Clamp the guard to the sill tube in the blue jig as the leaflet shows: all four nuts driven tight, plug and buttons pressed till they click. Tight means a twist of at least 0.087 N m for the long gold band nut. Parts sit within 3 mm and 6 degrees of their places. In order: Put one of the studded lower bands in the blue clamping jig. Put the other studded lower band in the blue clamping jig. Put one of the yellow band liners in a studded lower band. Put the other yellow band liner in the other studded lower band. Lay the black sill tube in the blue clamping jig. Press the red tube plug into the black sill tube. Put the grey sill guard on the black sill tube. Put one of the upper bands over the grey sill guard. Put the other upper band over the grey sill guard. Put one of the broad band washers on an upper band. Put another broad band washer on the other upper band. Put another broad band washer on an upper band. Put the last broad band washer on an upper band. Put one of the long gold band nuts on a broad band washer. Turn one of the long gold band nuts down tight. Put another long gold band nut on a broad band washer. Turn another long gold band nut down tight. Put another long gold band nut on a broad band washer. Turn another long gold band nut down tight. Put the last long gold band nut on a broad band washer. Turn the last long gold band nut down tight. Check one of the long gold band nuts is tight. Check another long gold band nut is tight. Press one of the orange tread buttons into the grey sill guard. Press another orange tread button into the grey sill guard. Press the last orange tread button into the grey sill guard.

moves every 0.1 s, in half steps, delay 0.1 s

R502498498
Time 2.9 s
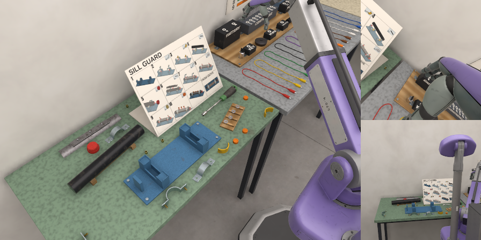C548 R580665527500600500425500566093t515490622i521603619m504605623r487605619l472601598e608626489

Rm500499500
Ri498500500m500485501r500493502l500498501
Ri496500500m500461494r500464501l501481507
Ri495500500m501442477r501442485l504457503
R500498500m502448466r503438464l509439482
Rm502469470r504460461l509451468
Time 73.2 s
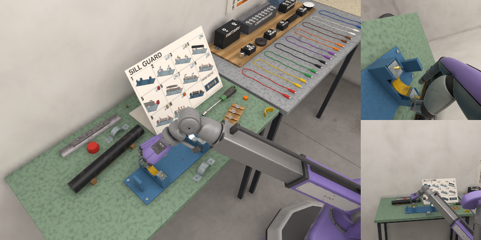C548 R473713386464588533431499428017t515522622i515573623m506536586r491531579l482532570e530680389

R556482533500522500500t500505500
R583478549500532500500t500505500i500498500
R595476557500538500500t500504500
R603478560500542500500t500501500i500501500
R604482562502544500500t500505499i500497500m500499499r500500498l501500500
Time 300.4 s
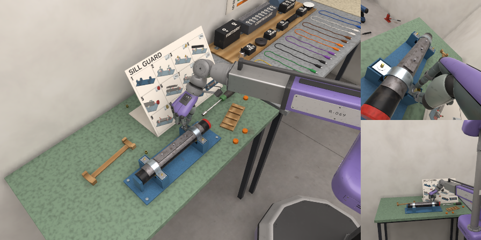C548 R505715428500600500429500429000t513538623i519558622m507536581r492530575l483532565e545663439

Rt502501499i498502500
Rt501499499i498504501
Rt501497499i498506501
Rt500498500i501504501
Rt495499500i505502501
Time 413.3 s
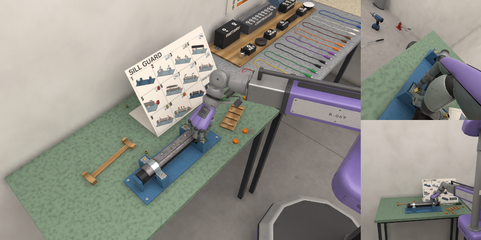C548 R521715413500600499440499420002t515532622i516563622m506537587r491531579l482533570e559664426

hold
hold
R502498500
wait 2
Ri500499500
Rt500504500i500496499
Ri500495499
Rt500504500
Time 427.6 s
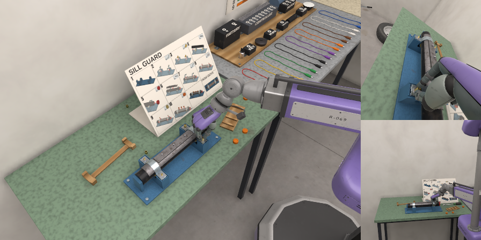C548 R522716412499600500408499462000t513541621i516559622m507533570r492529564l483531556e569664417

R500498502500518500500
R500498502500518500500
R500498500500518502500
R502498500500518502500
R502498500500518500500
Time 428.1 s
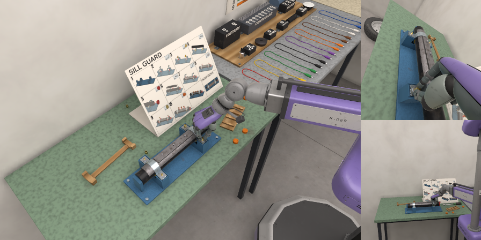C548 R522716413499600500403499476000t516541621i516559621m507533570r492529564l483531556e571664414

R500498500500518500500
R500496500500518500500
R500496502500518500500
R500498500500518500500
R500498500500518502500
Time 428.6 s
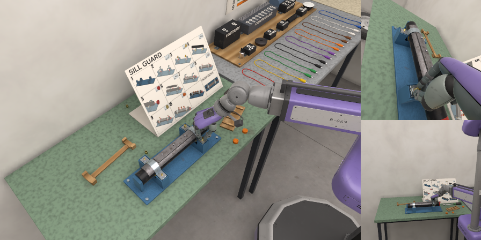C548 R522715412499600500400499490000t515541621i516559621m507533570r492529564l483531556e573663411

R500498500500514502500
R500498502500508500500
R500498502500506500500
R500498502500506500500
R500496502500506500500
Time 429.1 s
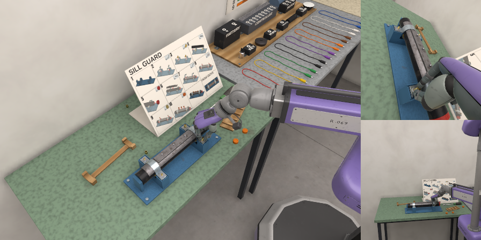C548 R522716412499600500400499500000t515541621i516559621m507533570r492529564l483531556e574664408

R500496502500506500500
R500498500500506500500
R500498500500506500500
R500498502500506500500
R500498502500506500500
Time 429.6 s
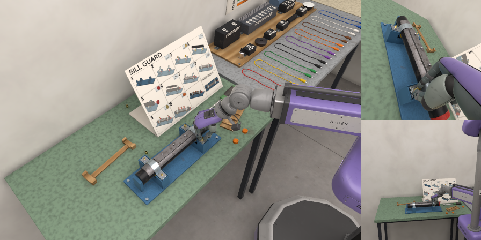C548 R522716412499600500400499505000t515541621i516559621m507533570r492529564l483531556e574663407

R502498500500498500500
hold
hold
hold
hold
R500498502500506500500
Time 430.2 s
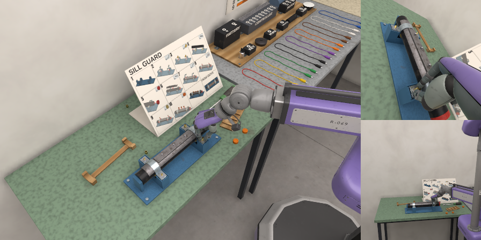C548 R522716412499600500400499505000t515541621i516559622m507533570r492529564l483531556e574663407

R500498502500512500500
R500498502500516500500
R500498502500516502500
R500498502500512502500
hold
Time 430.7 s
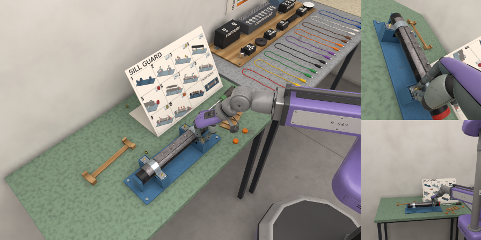C548 R522716412499600500401499514000t515541621i516559621m507533570r492529564l483531556e574663405

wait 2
Rt505519491i503484495
R500496502t501500500i500501500r501500500
Rt500499500r500500499
R500498502r499500500
Rt500500499i499501500r499500500
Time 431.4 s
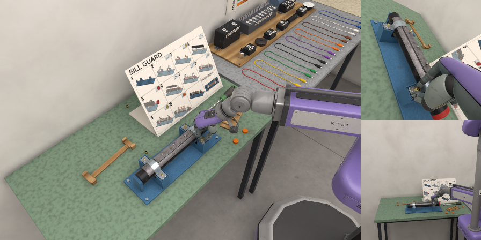C548 R521715412499600500401499516000t515538622i516561622m507533570r493529564l483531557e574663404

R502498502i500501500
Ri500502500
Rt501501499i500501500
hold
Ri500499500
Ri500498500
R502498502500492500500i500497500
R502498502500476498500t500499501i499507501m500504516r499502513l499501514
R500498502500462498500t501505499i500502500m500503515r499502511l500501512
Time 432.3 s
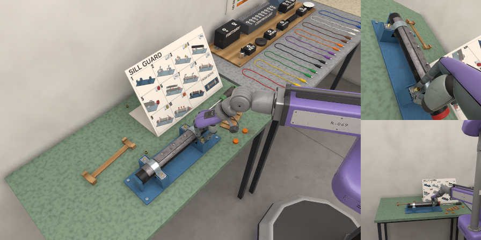C548 R521715412499600500401499512000t515537621i516561622m507533571r492529565l483531557e574663405

R500498502500458500500t501505498i501494499m500501506r499501504l500500506
R500498502500456500500t500493501i500502500m499502505r500501503l500501502
R502498502500456500500t499491501l500501502
R500498500500456500500t499490502r500501503l500501504
R502498502498458500500t500496501r500500502l500501503
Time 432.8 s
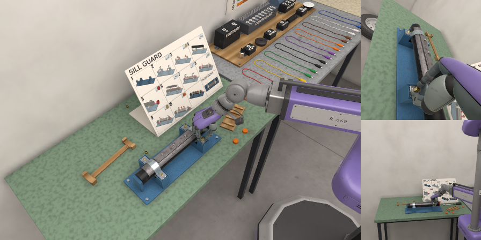C548 R521715412500600501403500477003t515532622i516564623m506536586r492531577l482532568e572663413

R502498500498458500500t501500500
R502500502500458498500t500502500
R502500502500458498500l500500501
R500500502500456498500
R502498500498458500500
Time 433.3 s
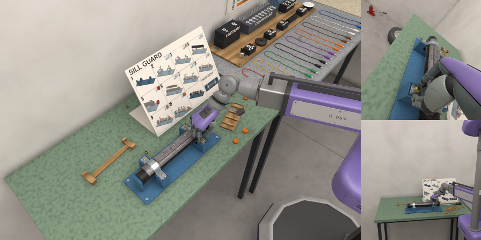C548 R521715412500600500417500444005t515530622i516565623m506537587r492531578l482532570e566663420

R500498502500458500500
R502498502500466500500
hold
hold
hold
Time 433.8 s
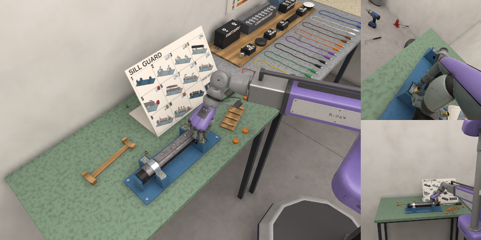C548 R521715413500600500434500425005t515531622i516565623m506537587r492531579l482532570e560663425

hold
Rt500502500i500498500
Rt500506500i500495499
hold
Rt500505499i500496499
Rt500505500i499506501
Rt500504500i499507501
